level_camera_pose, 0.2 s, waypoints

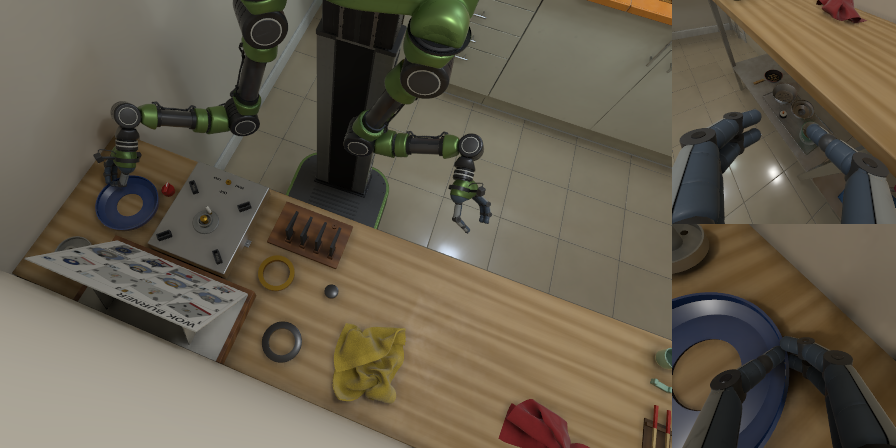R -657 1163 628, -58 76 -28, -55 -11 83, 0, tips 0 -7 145, 12 5 146, -12 9 147. L 486 1148 497, 42 57 -70, -86 0 -51, 50, tips 0 34 145, 12 -33 147, -12 -33 147. Base. Camera 1190, 4 92 39, 100 -4 0
R336791407442576472445489583000t500500500i500500500m500500500 L621787374542557430414500449050t500500500i500500500m500500500 B500500500

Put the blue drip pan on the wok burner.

R336790407442576472446489583000t500525484i500481489m500476487 Li500500499m500500499
